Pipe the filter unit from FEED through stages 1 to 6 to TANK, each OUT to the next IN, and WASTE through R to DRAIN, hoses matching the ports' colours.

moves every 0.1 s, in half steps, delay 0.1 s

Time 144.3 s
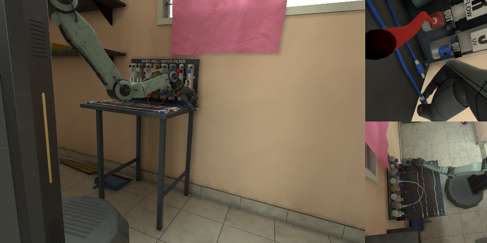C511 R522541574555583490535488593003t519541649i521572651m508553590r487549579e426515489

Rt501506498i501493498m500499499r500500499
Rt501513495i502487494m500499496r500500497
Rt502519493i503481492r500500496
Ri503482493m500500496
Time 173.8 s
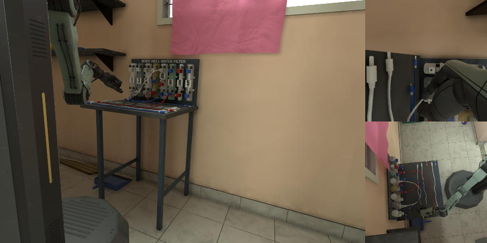C511 R391525609578560517483494598002t519541648i521571650m508553590r487548580e373521494

R506516547493482492500
hold
R502498499
hold
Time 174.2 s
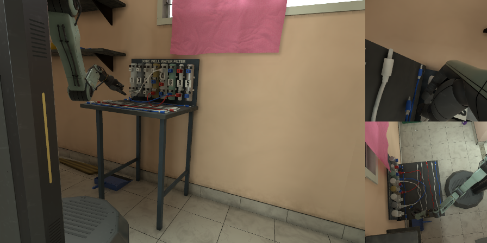C511 R392528618580556523472501596002t519541648i521571650m508553590r487548580e374520497

R497494490502502503500t500496500i499504500
R484478465504506511500t500493500i499507500
R471460438507508519500t500491500i499509500
R464448414506512527500t500494500i499506500
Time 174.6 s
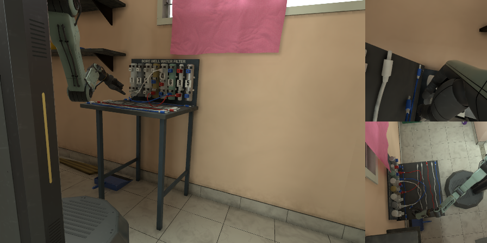C511 R389525613577560523474497596009t519536648i521576650m508553590r487548580e373522493

R462442402506514534500
R466442397504514539500
R486448400502514543500
R519458408499516551500
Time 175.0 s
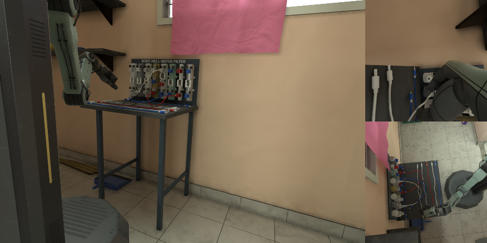C511 R381513592560577521484486598016t519532648i520580650m508553590r487548580e373525486

R549476425499518554500
R570492446498518552500
R581502460498516549500
R584506470501516546500
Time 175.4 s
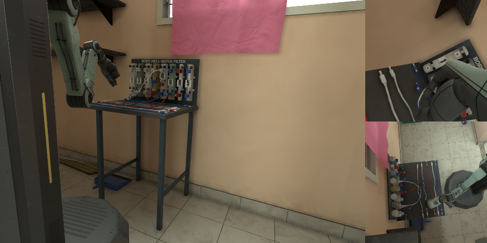C511 R391510577529594516502483598016t519532648i520580650m508553590r487548580e383527484

R585510474504518544500
R583512475505518541500
R580512475507516540500
R578512476510516541500
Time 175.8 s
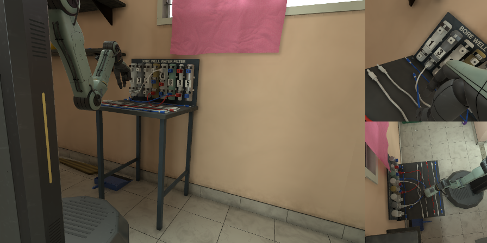C511 R407512571499598518520482596016t519532648i520580650m508553590r487548580e394528478

R578516476511516540500
R578516476513516539500
R571514475513516534500
R542508485508510521500
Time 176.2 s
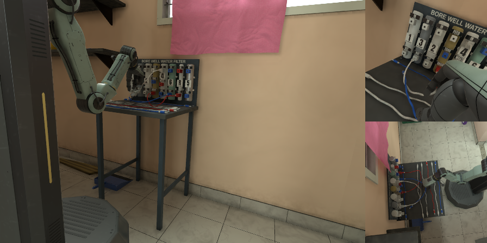C511 R423515566472592529536482591016t519532648i520580650m508553590r487548580e400530468

hold
hold
hold
hold
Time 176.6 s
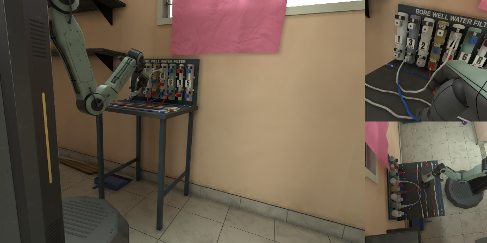C511 R426516565467589532540483590016t519532648i520580650m508553590r487548580e401531467

R498504501
R493526504497506502500
R486548508493514504500
R483558510491516505500
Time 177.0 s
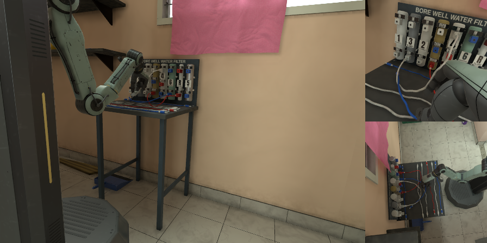C511 R425519565467589531543485589016t519532648i520581650m508553590r487548580e398532465

R484558509491516505500
R488552507494512501500
R490546506497508499500
R491536505
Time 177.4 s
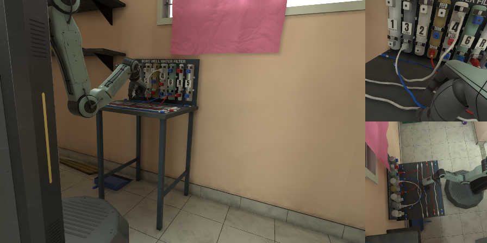C511 R422531567468590529552491585016t519532648i520581650m508553590r487548580e393533460

R495528503500502500500
R498516501
hold
hold
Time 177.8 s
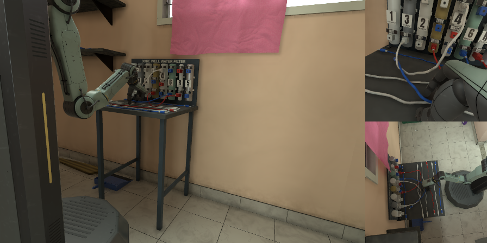C511 R421537568469590529553491584016t519532648i520581650m508553590r487548580e392533458

hold
Rt500503500i500496500
Rt500505500i500495500
Ri500495500
Rt500504500i500495500
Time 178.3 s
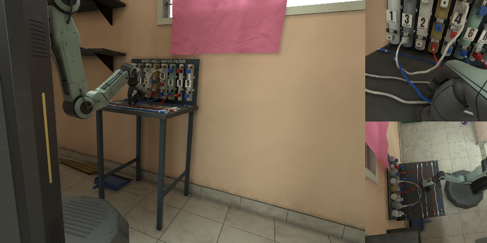C511 R421537568469590530553491584009t519536648i521576650m508553590r487548580e392533458

Rt500503500i500495500
Rt500503500i501495500
Rt500503500i501494500
Rt500504500i501495500
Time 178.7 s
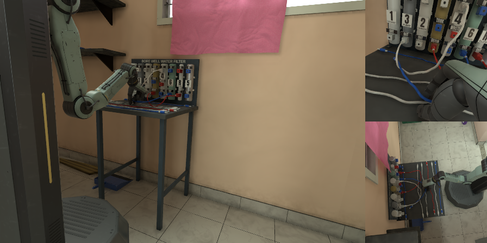C511 R421537568469590530553491584003t519539648i522570650m508553590r487548580e392533458

Rt500504500i500494500
Rt500504500i500494500
Rt500504500
Rt500504500i501496499
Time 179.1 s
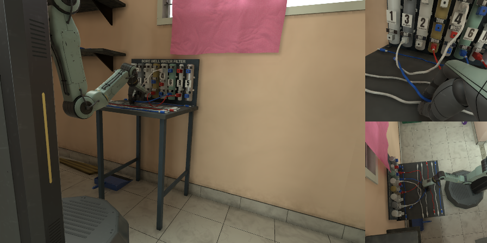C511 R421537568469590530553491584000t520544648i522563651m508553590r487548580e392533458

Rt500504500i501495498
Rt500504500i501496499
Rt500505500
Rt500505500
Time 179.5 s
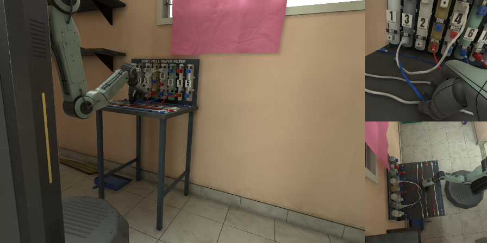C511 R421537568469590530553491584000t520546649i523562650m508553590r487548580e392533458

Rt500504499i500499500
Rt500507498i500494498m500500499r500500499
R496496498498498501500t501511496i502489496m500499496r500500496
R489490493499494503500i502490497
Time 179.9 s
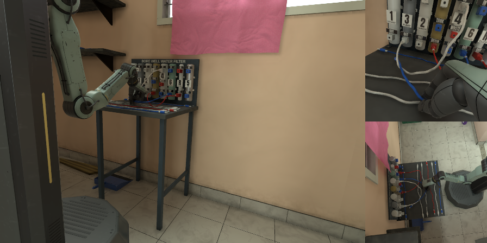C511 R421536568468590529553492584000t520547650i523561650m508552588r487548578e392533459

R482480485500490504500t501512497m500500496r500500496
R473472477499488505500i501492497m500500496r500500497
R466470473499484505500m500500496r500500497
R461470476499482505500i501490497m500500496r500501497
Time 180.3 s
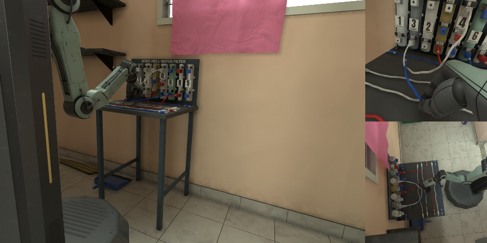C511 R415531563463589526545493589000t520547650i523561650m508552583r487548573e392533459

R457470477497482506500t500512496m500500496r500501497
R452474477497482506500m500500496r500501497
R444476475497482506500m500500497r500501497
R434478473497482506500m500501497
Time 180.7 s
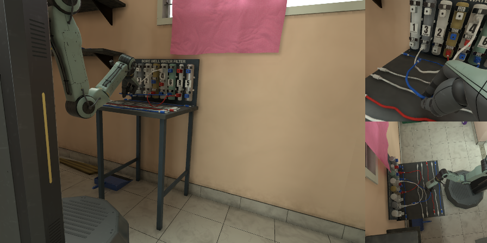C511 R407525559457588520535496594000t516556647i521570652m508552578r487550569e393533460

R427480473497480506500r500501498
R425482474499480505500m500502498r500502499
R425482474499480505500
R427482473497482506500
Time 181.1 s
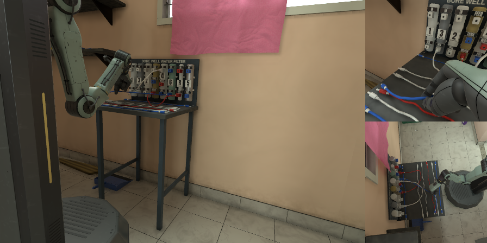C511 R394520554452587513522498597000t513557646i521569652m508554576r487552568e392533461

R438484476498484504500
R461490485499490503500
R479496491
R484500493
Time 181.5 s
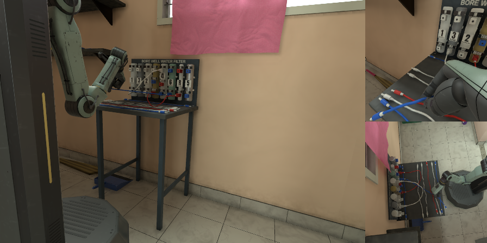C511 R388518552449586508516500599000t511557645i522566651m508555575r487552568e392533462

hold
hold
hold
hold
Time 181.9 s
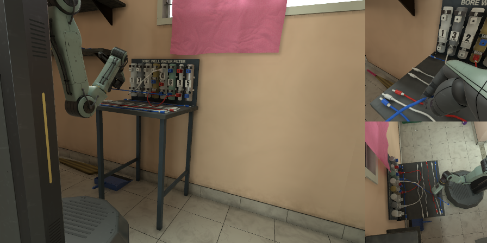C511 R388518552449586508516500599000t512557646i522566651m508555575r487552568e392533461

hold
hold
hold
hold
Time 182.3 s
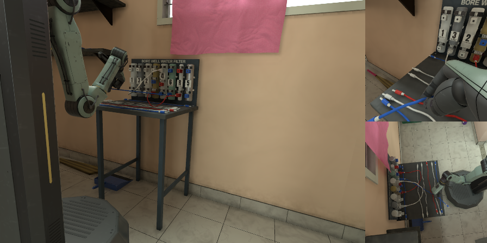C511 R388518552449586508516500599000t512557646i522566651m508555575r487552568e392533461

hold
hold
hold
hold
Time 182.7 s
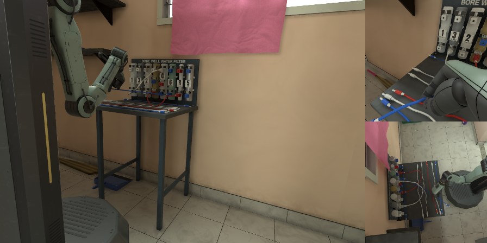C511 R388518552449586508516500599000t512557646i522566651m508555575r487552568e392533461

hold
R493502504499500498500
R501506513499502498500
R508508526501506497500
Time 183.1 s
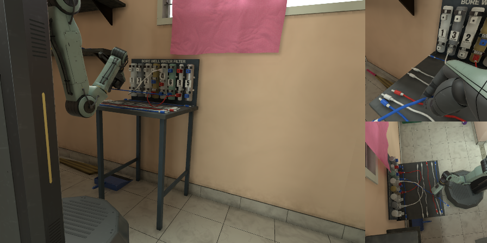C511 R388519553449586508517501599000t512556646i522565651m508555575r487552568e392533463

R512512537500510496500
R506514547496514493500
R495516556494518490500
R486518559495520487500
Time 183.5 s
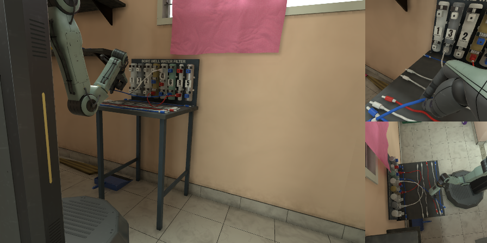C511 R389522563454588510526503597000t513553647i523563651m508555575r487552568e392532468

R480518558495520487500
R480518558495520487500
R479516560496520486500
R480514562496518486500
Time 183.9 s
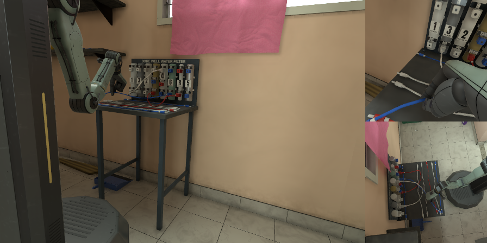C511 R386526576465593512540504592000t513553647i523563651m508555575r487552568e389530475

R483514563496518486500
R488512563496518486500
R490512563495516487500
R491510565495516487500
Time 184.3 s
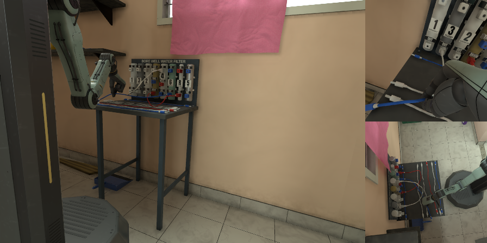C511 R383529590476596511552503586000t513553647i523563651m508555575r487552568e385526486

R491510565494516485500
R493510564494516485500
R494508559496514486500
R495504535498510489500
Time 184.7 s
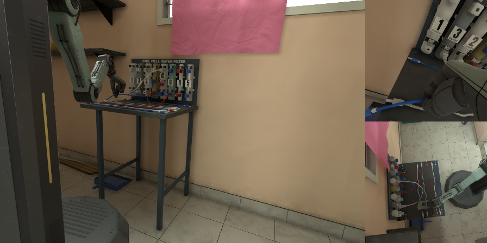C511 R382531603487599509561501579000t513553647i523563651m508555575r487552568e380519498

R498502513
hold
hold
hold
